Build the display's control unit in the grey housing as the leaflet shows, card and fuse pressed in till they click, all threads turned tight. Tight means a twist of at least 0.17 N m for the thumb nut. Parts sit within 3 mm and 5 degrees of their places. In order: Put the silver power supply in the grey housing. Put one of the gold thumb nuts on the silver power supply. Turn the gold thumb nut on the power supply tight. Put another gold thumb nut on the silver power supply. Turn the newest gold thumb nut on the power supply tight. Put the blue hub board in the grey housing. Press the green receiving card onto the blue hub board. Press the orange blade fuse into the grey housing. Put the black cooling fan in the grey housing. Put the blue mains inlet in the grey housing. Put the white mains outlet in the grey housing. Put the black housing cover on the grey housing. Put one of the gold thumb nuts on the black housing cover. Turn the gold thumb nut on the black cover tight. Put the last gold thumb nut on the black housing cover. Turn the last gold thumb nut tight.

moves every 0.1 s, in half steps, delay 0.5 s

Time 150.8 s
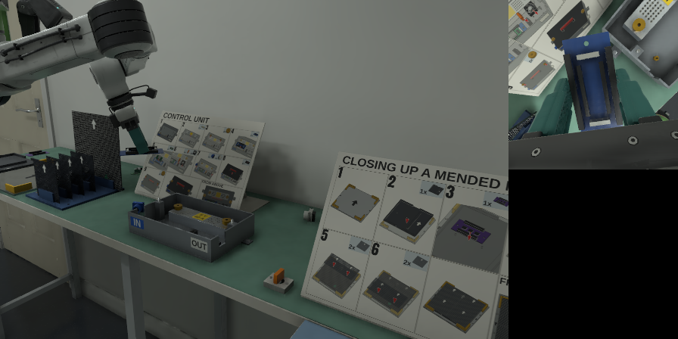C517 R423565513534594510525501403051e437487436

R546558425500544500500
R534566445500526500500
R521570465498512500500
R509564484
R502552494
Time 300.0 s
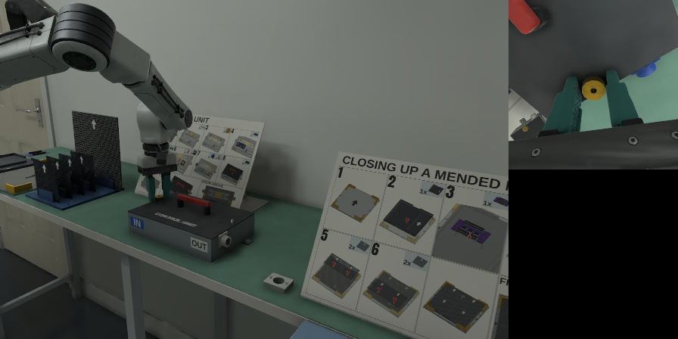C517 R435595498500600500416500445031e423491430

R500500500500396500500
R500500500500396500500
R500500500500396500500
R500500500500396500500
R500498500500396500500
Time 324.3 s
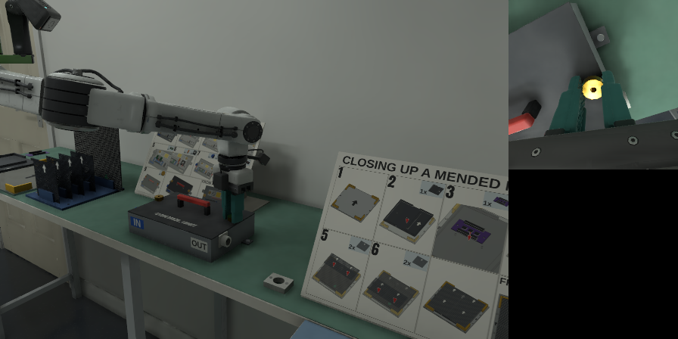C517 R488594463500600500561500421023e420518419

R496502502500612500500
R496502502500610500500
R496502502502610500500
R496502502502604500500
R496502502500566500500
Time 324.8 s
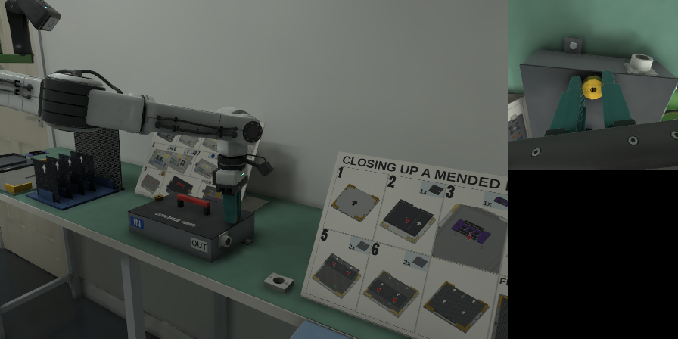C517 R488594463501600499462500407023e420519419

R496502502500524500510
R496502502500502500509
hold
hold
R500498500500500500500
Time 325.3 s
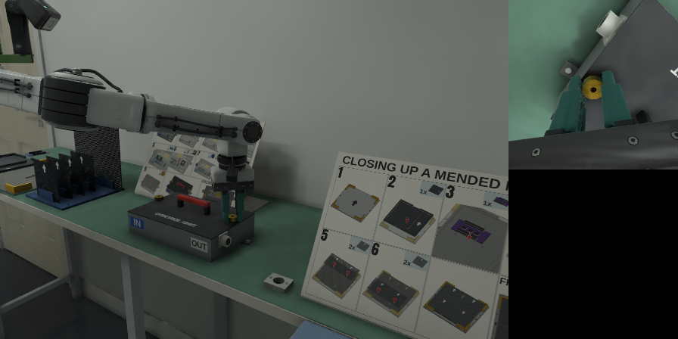C517 R488594463500600499401500484023e420518419

hold
R500498502500492500500
R500500502500452500500
R500500500500412500500
R500498500500392500500
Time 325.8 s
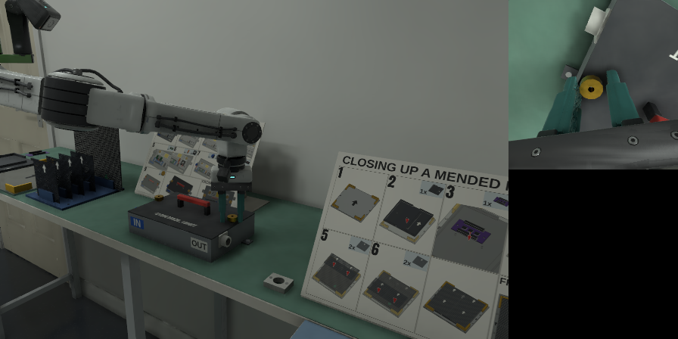C517 R487594463500600499400500494032e420518419

R500498500500388500500
R500500500500388502500
R500500500500390502500
R500498500500390500500
R500498498500388500500
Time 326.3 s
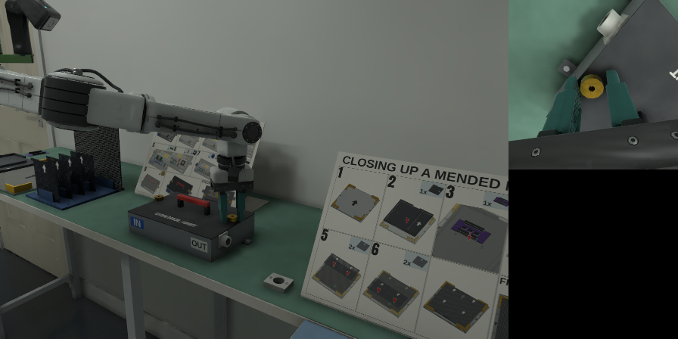C517 R487594463500600499408500462032e420518419

R500500500500388500500
R500500500502388502500
R498500500500388502500
R500500500500388500500
R500498500500388500500
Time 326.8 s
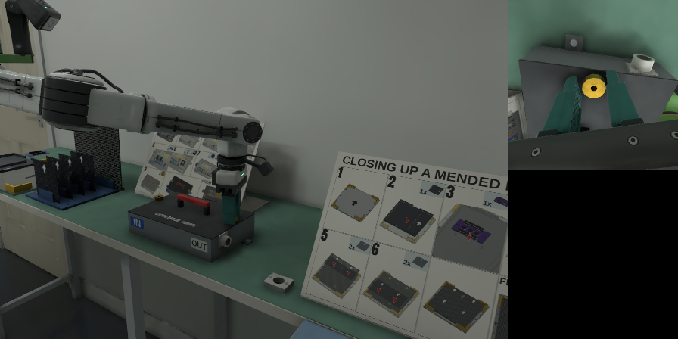C517 R487594463500600499487499401032e420518419

R500498500500390500500
R500498500500390502500
R500500500500388502500
R498500500500388500500
R498500500500388500500
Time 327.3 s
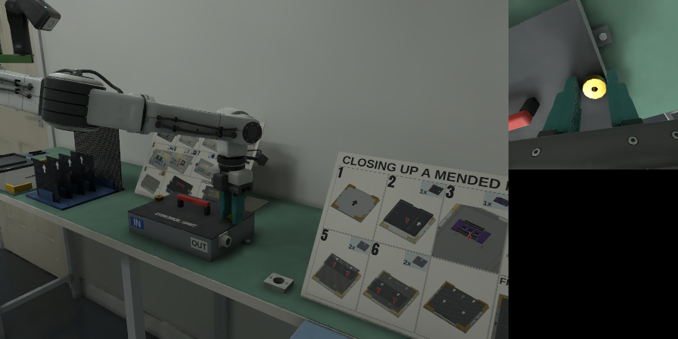C517 R487594463500600499580500439032e420519419

R500498500500388502500
R500500502500388502500
R500500500500390500500
R500500500500396500500
R500498500500434502500
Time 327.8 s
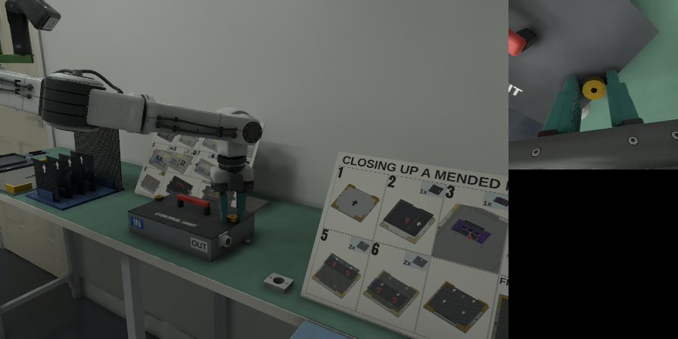C517 R487594463500600499592500538032e420519419

hold
hold
R498500498500500500469
hold
hold
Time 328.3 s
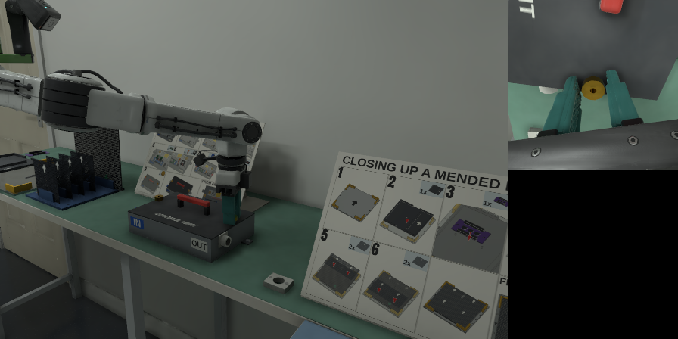C517 R487594463500600499515501599032e420519419

hold
hold
hold
R500500500500508500500
R500500500500548498500
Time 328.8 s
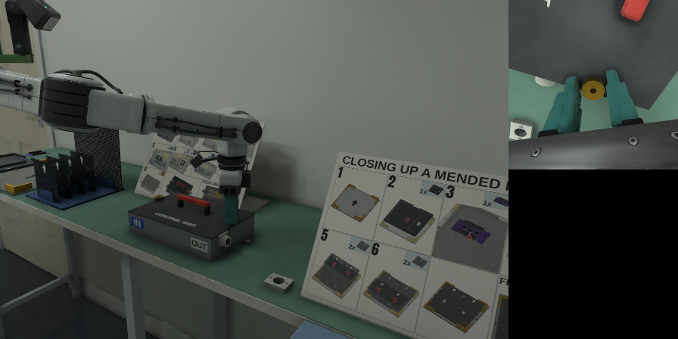C517 R487594463500600499505501600032e420519419

R500500500500588498500e500506498
R500500500500606500500
R500500500500612500500
R500500500500612498500
R500500500500612498500
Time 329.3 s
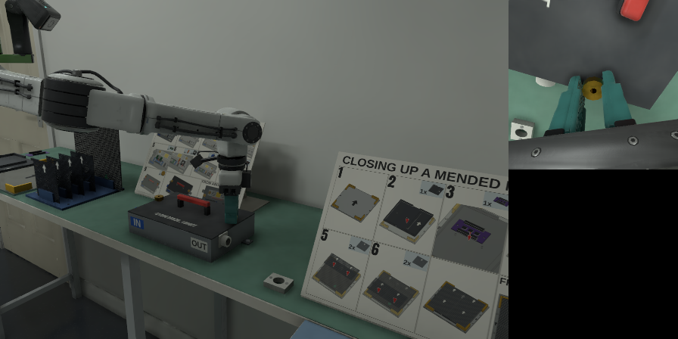C517 R487594463500600499507501600023e420519419

R498500498500612500500
R498500498500612500500
R498500498500612500500
R498500498500612500500
R496500498500612500500
